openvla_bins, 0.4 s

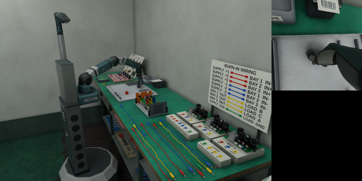R 17 -44 2267, -51 68 52, 73 67 -15, 0, tips 57 54 112, 20 44 118, 5 35 74. Base. Camera 1527, -3 -94 -33

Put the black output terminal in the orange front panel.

128 125 127 128 128 128 0 129 127 128 128 128 128 128 128 128 128 128 128
